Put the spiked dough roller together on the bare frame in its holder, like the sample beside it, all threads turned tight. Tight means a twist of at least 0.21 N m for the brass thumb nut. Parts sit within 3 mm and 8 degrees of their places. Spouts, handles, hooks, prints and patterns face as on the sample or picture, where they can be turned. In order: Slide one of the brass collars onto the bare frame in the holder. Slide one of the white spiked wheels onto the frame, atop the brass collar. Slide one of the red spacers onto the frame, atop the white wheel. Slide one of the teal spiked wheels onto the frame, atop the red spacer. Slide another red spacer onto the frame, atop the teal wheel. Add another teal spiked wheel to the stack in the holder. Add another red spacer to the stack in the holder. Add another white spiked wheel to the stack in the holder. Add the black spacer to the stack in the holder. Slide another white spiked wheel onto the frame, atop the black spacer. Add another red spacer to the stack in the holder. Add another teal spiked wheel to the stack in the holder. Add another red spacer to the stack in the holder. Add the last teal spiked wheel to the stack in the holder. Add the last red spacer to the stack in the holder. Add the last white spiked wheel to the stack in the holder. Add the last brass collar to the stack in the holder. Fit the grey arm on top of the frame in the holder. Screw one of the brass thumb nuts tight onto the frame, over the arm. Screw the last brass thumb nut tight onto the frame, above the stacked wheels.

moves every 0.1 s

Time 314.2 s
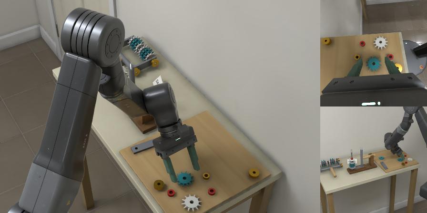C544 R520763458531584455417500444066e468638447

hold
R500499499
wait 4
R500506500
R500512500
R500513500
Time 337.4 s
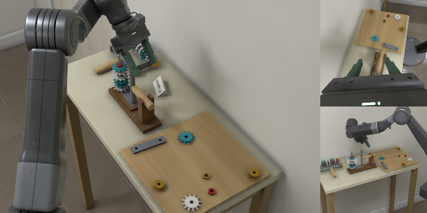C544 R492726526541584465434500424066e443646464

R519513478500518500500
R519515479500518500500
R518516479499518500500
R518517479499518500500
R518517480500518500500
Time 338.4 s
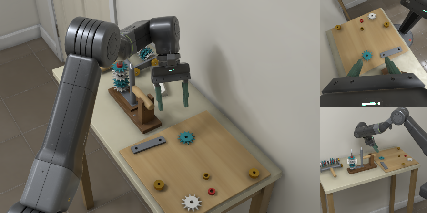C544 R512747505509584446401500484066e464655466

R520526478501517500500
R519527479501515500500
R516525484500511500500
R511523489500507500500
R505517494
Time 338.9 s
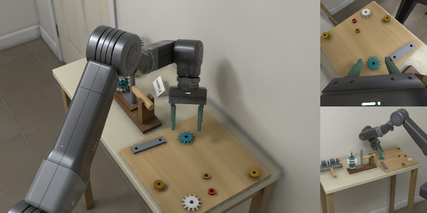C544 R521761497496584446400499506066e475661467

R501511496
R500505499
R500502500
hold
hold
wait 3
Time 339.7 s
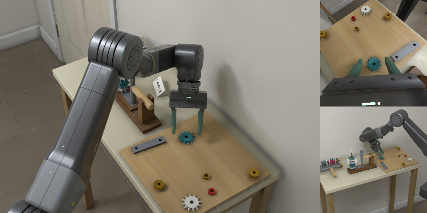C544 R521763497497584446400500505066e476663467

hold
R499499500
hold
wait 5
R500506499
R501512499
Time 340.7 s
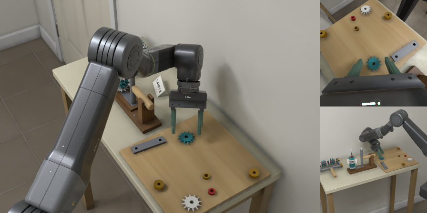C544 R521764497497584446400500505066e476664468

R501514499
R500511499
R500505499
R500501499
hold
hold
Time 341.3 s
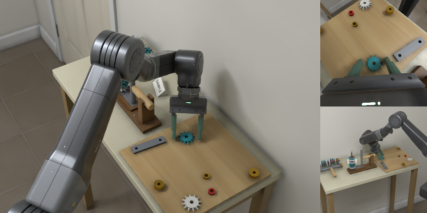C544 R521769497497584446400500505066e477666469

R499499499500500500460
R499499499500500500460
R500499499500500500460
hold
R500500499500500500460
R499502499500500500464
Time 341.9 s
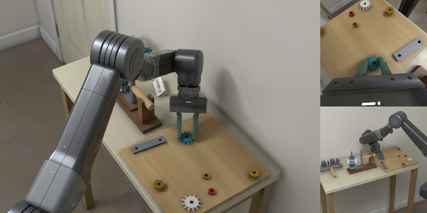C544 R521768497497584446400500505034e477666469

hold
hold
R499498499
R498491499
R495480502500498500500
R491470508500494500500
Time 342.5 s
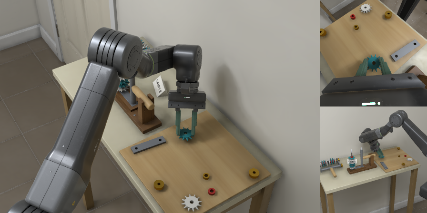C544 R520763498498584445400500503034e475664468

R486465515500490500500
R481463519500486500500
R479464520500483500500
R480467519500482500500
R482471518500482500500
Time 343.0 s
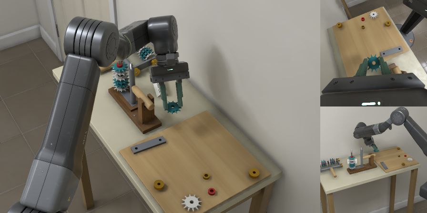C544 R510744509514584447404500474034e463655467

R483473518500483500500
R484474518500483500500
R484475517500482500500
R483476517500482500500
R483477517500482500500
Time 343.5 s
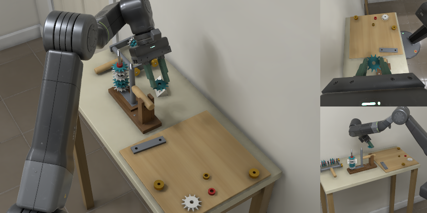C544 R500731519531584455418500443034e453650465

R483478517500482500500
R483478518501482500500
R482479519501482500500
R481480519500482500500
R480480521500483500500
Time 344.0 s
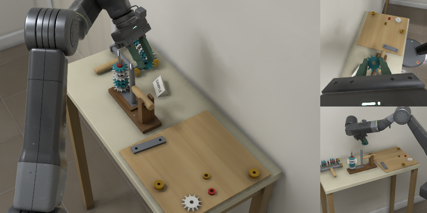C544 R490719530544584468442500419034e444646463

R479481523500483500500
R476484525500482500500
R473488527501482500500
R472494528501484500500
R473501527500486500500
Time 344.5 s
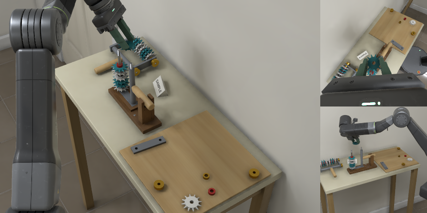C544 R476713545552584484470500405034e435647464

R478508522500489500500
R485514515500493500500
R492515507501496500500
R497512502
R499506499
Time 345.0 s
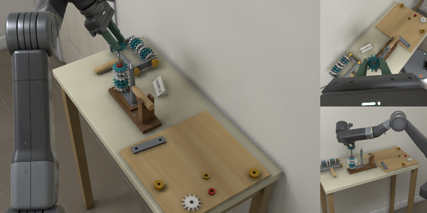C544 R470720551554584489480500402034e431651468

R500503498
R500501498
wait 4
R501499498
hold
R501498498
hold
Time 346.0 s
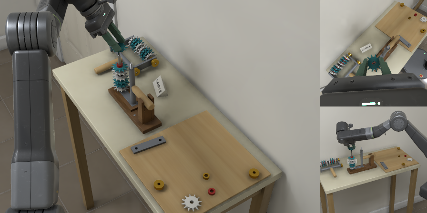C544 R470721551553584489479500402034e431652468

hold
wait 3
R499502499
R499505499
R499509499
R500512499
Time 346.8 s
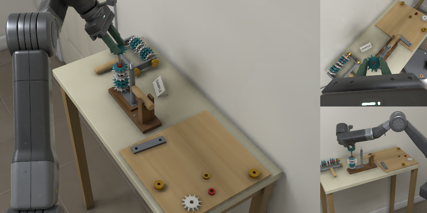C544 R470724551554584489479500402034e430652469

R500514498
R500515498
R500518499
R501520499
R501517498
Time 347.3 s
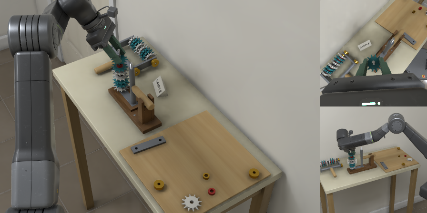C544 R470734551554584489479500402034e430655471

R500511498
R500505498
hold
hold
R500499499500500500511
hold
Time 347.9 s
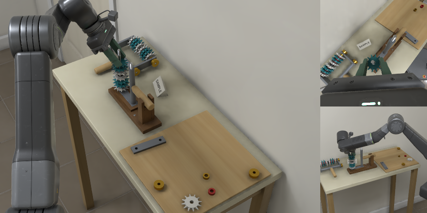C544 R470736551554584489479500402034e430656472

hold
hold
R500498498
R499492499
R498485499
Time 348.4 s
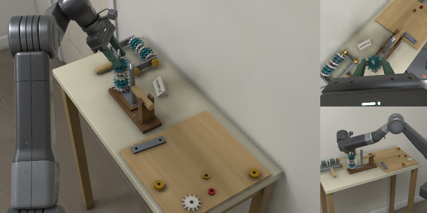C544 R469734551554584489479500402045e430656471

R500477499
R506472498
R514472492500501500500
R521476483500503500500
R526482472500504500500
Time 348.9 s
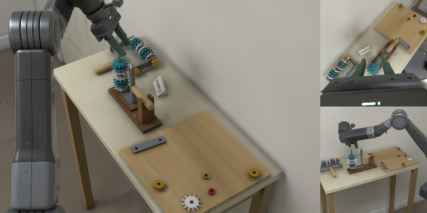C544 R476722547553584487477500403045e433650467

R528488462500504500500
R527495457500505500500
R526501454500506500500
R525505454500506500500
R524507453500506500500
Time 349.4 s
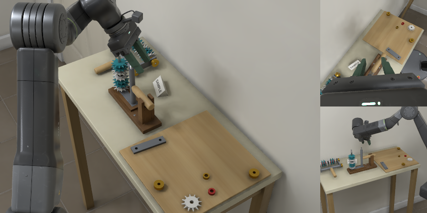C544 R491721523552584482467500405045e440636453

R524509453500506500500
R524511454500507500500
R524513455500507500500
R525514456499507500500
R525515456499507500500
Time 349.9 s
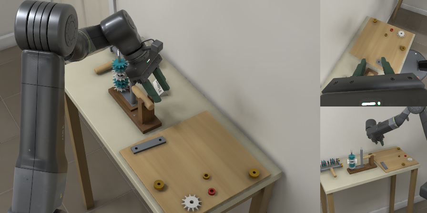C544 R505729499549584476456500410045e447630443

R525517457500507500500
R525517457500507500500
R524518458500507500500
R525520459500507500500
R525521459500507500500
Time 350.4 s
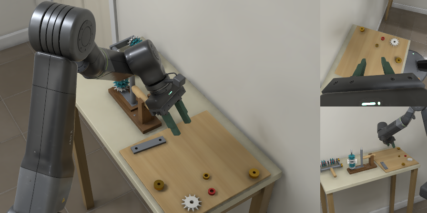C544 R519739477545584469444500417045e456628438

R525521459500506500500
R524521460500506500500
R524522461500506499500
R524523462500505499500
R522523465500504500500
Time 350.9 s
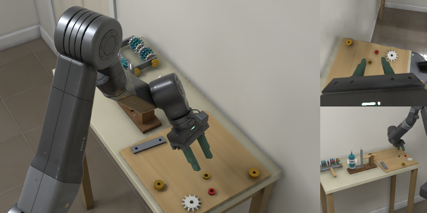C544 R532752456541584465435500424045e468631437

R519521470500503500500
R515520477500502500500
R510518483
R505514491
R501509496
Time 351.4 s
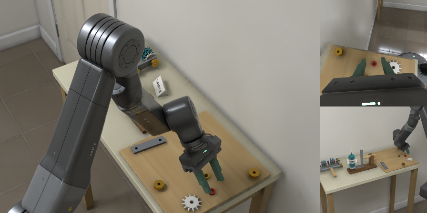C544 R539762447540584464434499425045e478635438

R499505499
hold
R500500499
hold
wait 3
R499500500
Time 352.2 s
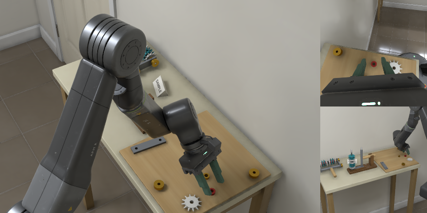C544 R539763447540584464434500425045e479636438

R498500501
hold
hold
hold
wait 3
R499506499
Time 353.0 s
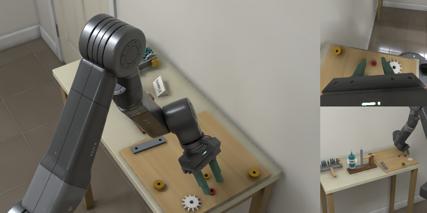C544 R539763447540584464434500425045e478636439

R500512500
R500513500
R499510499
R499505499
hold
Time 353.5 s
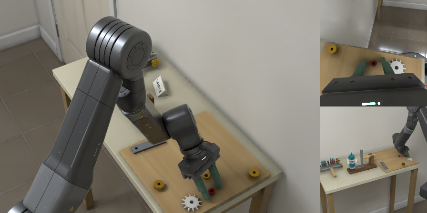C544 R539769447540584464434499425045e481640442

hold
R499500499
R499500499500500500460
R499499499500500500460
R500499500500501500460
hold
R499500499500500500460
